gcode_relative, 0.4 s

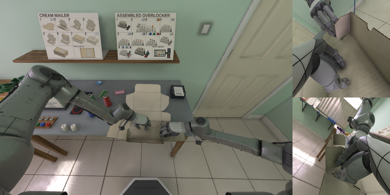R 423 -117 796, 4 46 -89, 8 88 46, 8, tips 17 39 134, 25 64 135, 6 63 135, -11 63 131. L 482 26 779, 10 -1 -99, 2 100 -1, 30, tips 15 -27 134, 24 -71 135, 6 -74 135, -11 -75 131. Base. Head 0 46. Camera 133 -1 1447, 69 0 -72, 0 -100 0

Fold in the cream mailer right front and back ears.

T1 G91 G1 X45.6 Y-69.1 Z-2.3
T1 M100 (index) -1.0 -1.1 0.0
T2 G91 G1 X-0.3 Y-0.4 Z0.2 A0.0 B0.0 C0.0 S30.1
